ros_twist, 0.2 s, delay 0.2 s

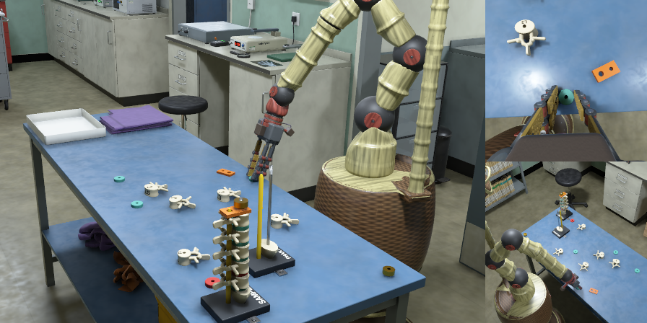R 385 -128 27, 34 10 -94, 26 -97 -1, 35. Base. Camera 923 1625 749, -25 -90 -35, -96 26 2

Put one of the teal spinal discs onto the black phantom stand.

twist: {linear: {x: 0.004, y: 0.018, z: 0.146}, angular: {x: 0.00, y: 0.00, z: 0.00}}
gripper: {position: 0.023}
cmd_vel: {linear: {x: 0.000, y: 0.000}, angular: {z: 0.00}}
